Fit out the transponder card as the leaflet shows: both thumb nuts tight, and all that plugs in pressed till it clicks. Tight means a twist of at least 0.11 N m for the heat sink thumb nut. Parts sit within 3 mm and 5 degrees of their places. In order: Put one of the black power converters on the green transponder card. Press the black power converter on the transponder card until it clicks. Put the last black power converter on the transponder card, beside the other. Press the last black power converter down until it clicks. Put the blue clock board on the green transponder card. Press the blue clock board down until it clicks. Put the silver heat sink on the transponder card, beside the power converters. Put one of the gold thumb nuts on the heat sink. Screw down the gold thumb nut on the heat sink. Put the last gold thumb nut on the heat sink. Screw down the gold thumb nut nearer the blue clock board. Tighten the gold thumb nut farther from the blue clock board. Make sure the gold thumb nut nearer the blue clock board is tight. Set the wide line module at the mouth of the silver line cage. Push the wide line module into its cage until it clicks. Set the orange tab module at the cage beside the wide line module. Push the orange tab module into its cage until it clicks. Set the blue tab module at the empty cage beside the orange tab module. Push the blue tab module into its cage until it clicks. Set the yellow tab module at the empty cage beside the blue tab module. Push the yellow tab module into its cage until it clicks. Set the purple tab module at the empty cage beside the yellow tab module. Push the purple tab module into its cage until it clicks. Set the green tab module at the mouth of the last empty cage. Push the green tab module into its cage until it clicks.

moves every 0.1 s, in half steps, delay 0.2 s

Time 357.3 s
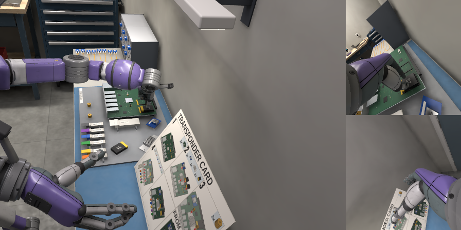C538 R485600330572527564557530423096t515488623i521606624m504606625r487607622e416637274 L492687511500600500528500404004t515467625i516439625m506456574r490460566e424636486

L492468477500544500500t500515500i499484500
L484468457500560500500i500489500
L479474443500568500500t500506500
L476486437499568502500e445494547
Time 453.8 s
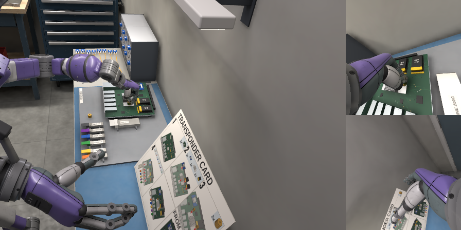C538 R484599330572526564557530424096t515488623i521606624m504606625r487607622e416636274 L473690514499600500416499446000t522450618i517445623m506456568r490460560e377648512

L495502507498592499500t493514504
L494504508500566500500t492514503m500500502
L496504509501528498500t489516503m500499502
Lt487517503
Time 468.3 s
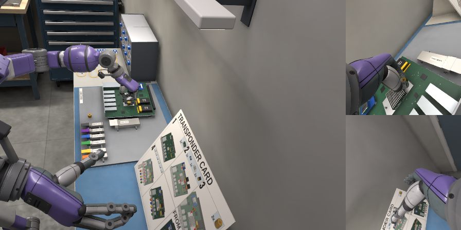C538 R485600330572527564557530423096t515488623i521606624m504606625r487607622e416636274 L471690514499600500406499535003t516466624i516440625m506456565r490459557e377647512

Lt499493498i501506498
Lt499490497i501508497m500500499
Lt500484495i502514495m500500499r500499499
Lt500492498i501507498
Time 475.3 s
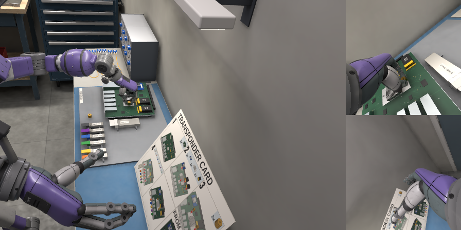C538 R485600330572527564557530424096t515488623i521606624m504606625r487607622e416636274 L470690514499600501400499498000t514463622i516440624m506456568r490460560e374648512

L504498498498558499500t505470485i506531485m500500497
L502498497498524499500t503472487i505527487m500500497r500499498
Lt503476490i504522491m500499498
Lt502482493i503517493r500499499
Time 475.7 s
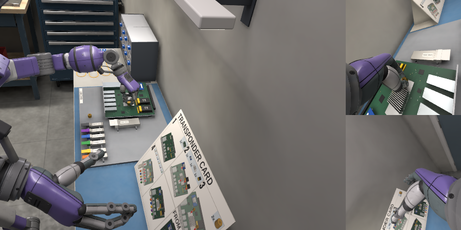C538 R485600330572527564557530423096t515488623i521606624m504606625r487607622e416636274 L471690515500600500413500549001t516465623i516442624m506456565r490458557e381649510

Lt502487496i502512496
L501500498500498500500t501495498i501505498
L501500498500492500500t500499500i499500500m500501500r500501501
L501500498502462501500t500500499i500499500
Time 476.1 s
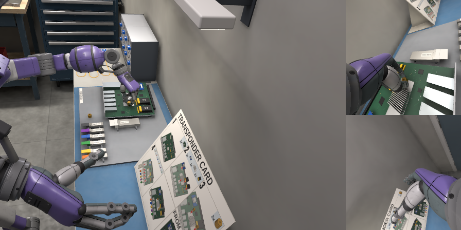C538 R485600330572527564557530423096t515488623i521606624m504606625r487607622e416636274 L471690514501600500413501549003t515466624i517441624m506455563r490457555e381649510

L500500500500426503500t500500499i500498500
L498502499500410500500i500498500
L500500500498406499500
L500500500498404499500t501499500
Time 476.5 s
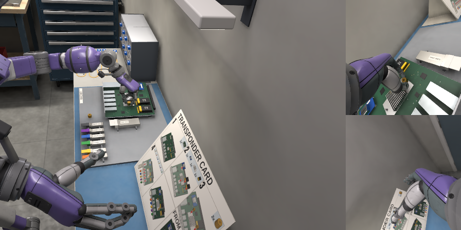C538 R485600330572527564557530423096t515488623i521606624m504606625r487607622e416636274 L471690514499600501400499506006t515468623i516439624m506456563r490458556e374648512

L502500501500398500500t501497500i500503499m500500511r500502509
L502500501500392500500t502487497i502513496m500500508r500501507
L500500503501388498500t502477492i503522491m500499503r500500502
L499498502503410500500i503520492m500500497
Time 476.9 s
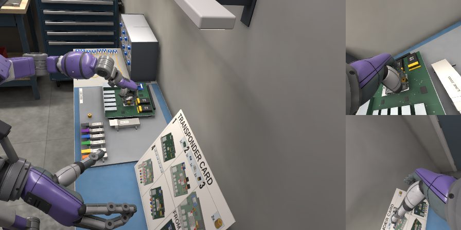C538 R485600330572527564557530423096t515488623i521606624m504606625r487607622e416636274 L471690514500600499423499436003t515466623i516440624m506457571r490460563e378652510

L499498502502452501500t502483494i503515495m500500497
Lt501490497i502509497m500500497r500499497
Lt500494498i500505499m500500497
Lt499495499i499503499m500500497r500499497
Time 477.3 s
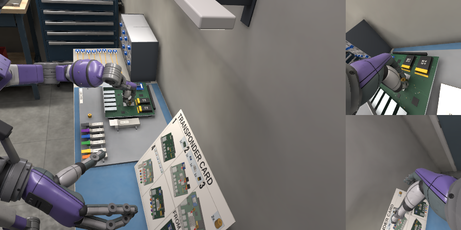C538 R485600330572527564557530423096t515488623i521606624m504606625r487607622e416636274 L471690514501600500455500411001t516465623i517441624m507456567r490459560e386656506

Lt500488496i501510496m500499498
L496500502t502476490i504522490m500499500
L495500504500502500500t503469485i505528486m500499500
L495500504499504502500t504466482i507532482m500500499
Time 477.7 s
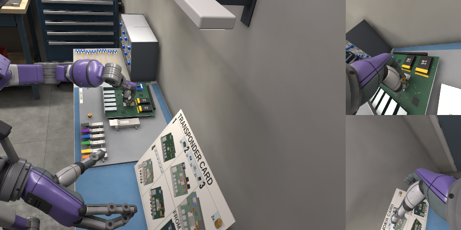C538 R485600330572527564557530423096t515488623i521606624m504606625r487607622e416636274 L471690514501600500455500411002t516465623i516441624m507456564r490458557e386656506

L495500504499522502500t503465481i507533481r500499499
L497500505500560500500t502467482i506532482
L495500504500592500500t501470484i506529484
L494500505500604500500t499474487i505525487m500499499
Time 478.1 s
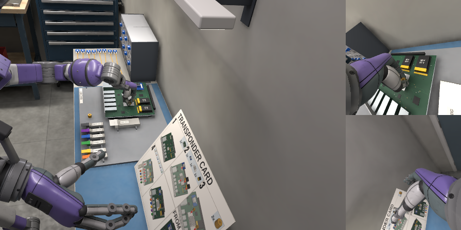C538 R485600330572527564557531424096t515488623i521606624m504606625r487607622e416636274 L472690514500600500437500423000t519463623i516443624m507456564r490457556e381654508

L495500507500606500500t498478490i504522489
L497500505500602500500t497480492i504520491e480468515
L495498507500598500500t496483493i504518492
L497498508498596499500t495484494i503517493
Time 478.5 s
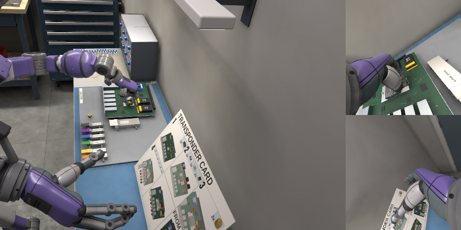C538 R485600330572526564557531424096t515488623i521606624m504606625r487607622e416636274 L471690514499600500401499488000t519462622i516442624m507455563r490457556e373648512

L500500507500594497500t495485494i502516493
L502498504500566497500t497484494
L504498505500526497500t498483493i502517493
Lt498479491i504520491
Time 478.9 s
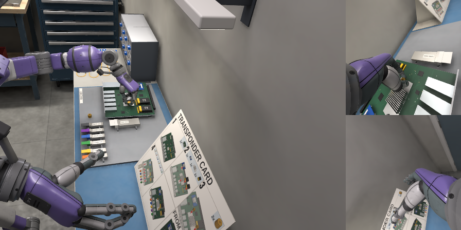C538 R485600330572527564557530424096t515488623i521606624m504606625r487607622e416636274 L470690514499600500412499548000t517463623i516442624m507455563r490457556e380648511

L503498507t498478490i504521490
Lt498479492i504520492
L503498507501498498500t499491497i501509497
L504500505501494498500t500501500i499499500
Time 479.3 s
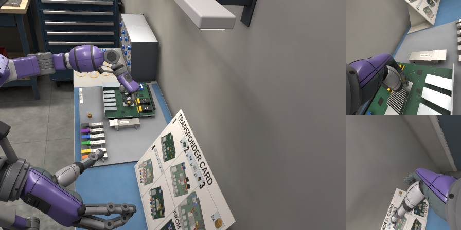C538 R485600330572526564557530423096t515488623i521606624m504606625r487607622e416636274 L470690514500600500413500550000t517463623i518443624m507455563r490457556e381648511

L504500505500466500500t501501500i498498500
L503500507500428500500t500501500i499498500
L500500503501410498500e457502506
L500500500500406497500i499502499e477526494
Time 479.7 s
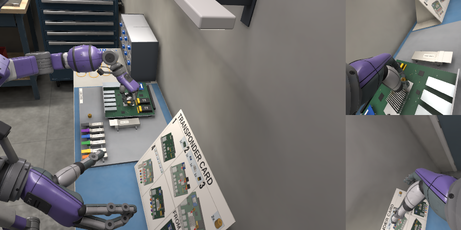C538 R485600330572527564557530423096t515488623i521606624m504606625r487607622e416636274 L471690514499600500403499524004t518466624i517439625m507455563r490457556e376648512

L502500501498400499500
L502500501500394500500t500499499
L500498503501392498500i499503499
L499500502501390498500t500498499i500503499
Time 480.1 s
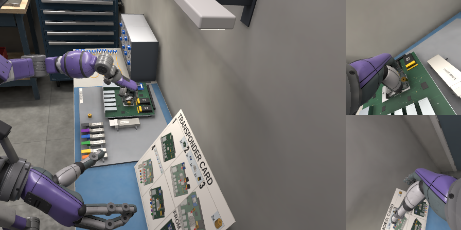C538 R485600330572527564557530423096t515488623i521606624m504606625r487607622e416636274 L471690515499600500412499453005t517467624i516439624m507455563r490457556e375653510

L500500500502412501500i500503499e564520472
L501498498502454501500t499497500i500502500m499502511r500503510
Lt501489497i502509497m500502509r500503507
Lt502480493i503517493m500501504r500501503
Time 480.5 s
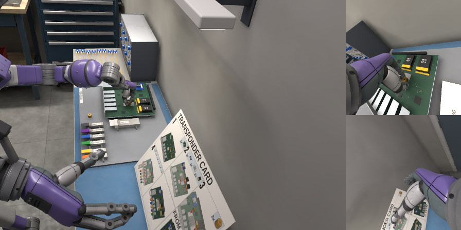C538 R485600330572527564557530423096t515488623i521606624m504606625r487607622e416636274 L471690515501600500455500411005t516468623i516439624m507456565r490458558e386658505

Lt502484495i503515495m500500497r500500497
L503500500t503473488i504524489
L503500500500502500500t506457474i508539475m500500497r500499497
L503500500500504500500t509451465i510544466m500500497
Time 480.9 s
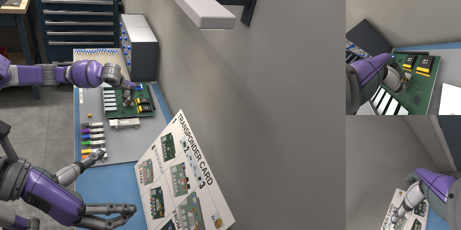C538 R485600330572527564557530423096t515488623i521606624m504606625r487607622e416636274 L470690515500600500455500410002t515466623i517441624m506457568r490460560e386658505

L502500501500504500500t511453467i509543467r500499498
L502500501500522500500t513453467i510544467m500499498r500499498
L500500503500560500500t514456470i509542471m500499498r500499498
L500500503499592502500t515459474i508539475
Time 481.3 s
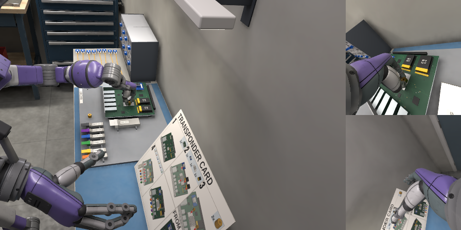C538 R485600330572527564557530423096t515488623i521606624m504606625r487607622e416636274 L471690514500600500448500414000t509463622i517442623m506457565r490458558e385657505

L500500503499606502500t516462478i507536479m500499498r500499499
L500500503498606499500t516465482i506532483m500499499
L500500503500600497500t515468483i505529485e478466517
L502500501498596499500t513471486i504526488
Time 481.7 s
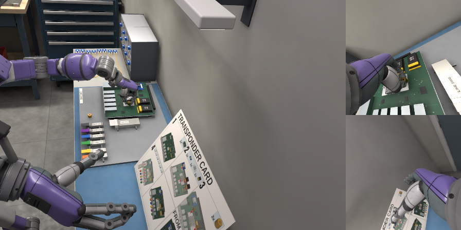C538 R484600330572526564557530424096t515488623i521606624m504606625r487607622e416636274 L471690514499600500404499471000t511464622i517442624m506455563r490457556e374651511

L501500498498594499500t510476490i504521492
L502500497498592499500t504481493i502517494
L501500496500562500500t500483494i502516494
L499500494500526500500t498486495i502513495
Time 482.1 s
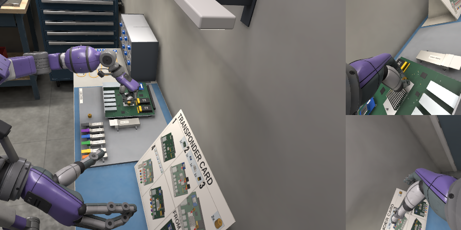C538 R485600330572527564557530423096t515488623i521606624m504606625r487607622e416636274 L471690515500600500408500539001t522464623i516441625m507455562r490457556e379649511

L498500496500506500500t497487496i502511496
Lt498486495i502513495
Lt498489497i501509497
Lt500496499i500504499
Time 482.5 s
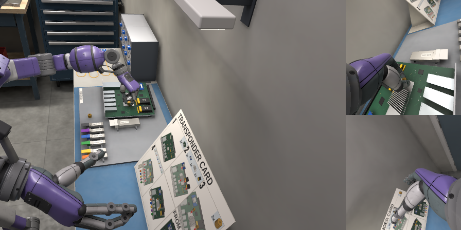C538 R485600330572527564557530423096t515488623i521606624m504606625r487607622e416636274 L471690514501600500413501550001t520465623i516441624m507455562r490457556e381649510

L502500501500494500500t501500500i500499500
L502502501502464501500t501501500i500499500
L499502502502428501500t501501500i500498500
L498502499500406500500e458514504
L501500498498400499500e480544486
